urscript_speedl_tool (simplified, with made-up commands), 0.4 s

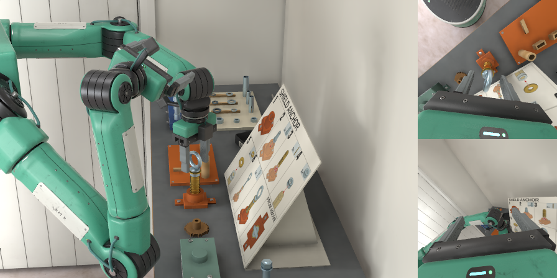R -87 497 1319, 45 7 89, 80 42 -43, 110. L -33 833 1509, 0 100 0, 65 1 76, 60. Camera 951, 0 45 89, 100 0 0

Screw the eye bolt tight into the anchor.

right: speedl(in_tool([0.000, 0.000, 0.000, 0.00, 0.00, 0.00]), a=5)
right: rq_move(0)
left: speedl(in_tool([0.000, 0.000, 0.000, 0.00, -0.01, -1.88]), a=5)
left: rq_move(116)
